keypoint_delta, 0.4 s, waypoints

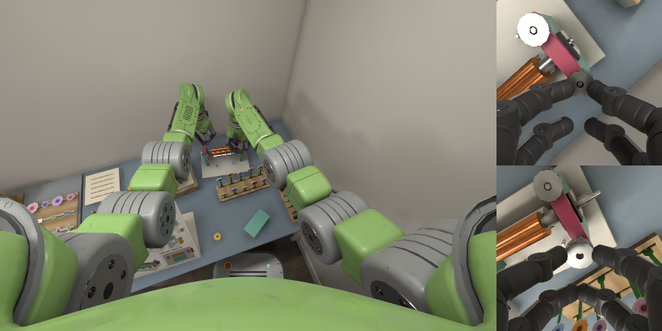R -40 752 483, -4 100 -6, 96 2 -29, 18, tips 18 -16 146, 18 18 146, -18 4 145, -18 -7 145. L -195 767 546, 1 100 1, -86 0 52, 9, tips 19 13 146, 18 -12 146, -18 -12 146, -18 13 146. Base. Head 0 62. Camera 895, 0 88 47, 100 0 0

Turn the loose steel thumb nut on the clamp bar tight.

R500500500514500496486499505t500509497i502486495m500487494r500512494 L508505484522501518477501479i500494503m500500500r500500500 B500500500
